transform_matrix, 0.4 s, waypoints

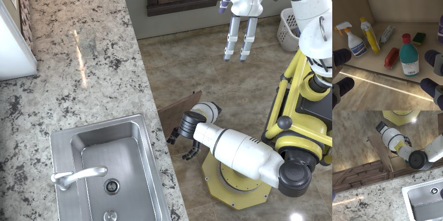R 468 0 1337, 0 0 -100, -41 91 0, 202, tips 29 -117 235, 29 116 235, -29 116 235, -29 -116 235. L 498 194 376, 30 83 -47, 86 -45 -25, 130, tips 29 78 235, 29 -78 235, -29 -78 235, -29 77 235. Camera 443 820 2199, 12 -42 -90, -91 -41 7
right matrix: -0.913 -0.409 -0.001 0.468 -0.409 0.913 -0.001 0.000 0.001 0.000 -1.000 1.337; gripper: 0.202; thumb: 0.029 -0.117 0.235; index: 0.029 0.116 0.235; middle: -0.029 0.116 0.235; ring: -0.029 -0.116 0.235
left matrix: 0.417 0.857 0.304 0.498 0.323 -0.452 0.831 0.194 0.850 -0.248 -0.465 0.376; gripper: 0.130; thumb: 0.029 0.078 0.235; index: 0.029 -0.078 0.235; middle: -0.029 -0.078 0.235; ring: -0.029 0.077 0.235

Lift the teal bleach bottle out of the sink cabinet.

right matrix: -0.913 -0.409 0.000 0.467 -0.409 0.913 0.001 0.000 0.000 0.001 -1.000 1.337
left matrix: 0.392 0.748 0.536 0.544 0.187 -0.635 0.749 0.257 0.901 -0.194 -0.388 0.244; ring: -0.029 0.078 0.235
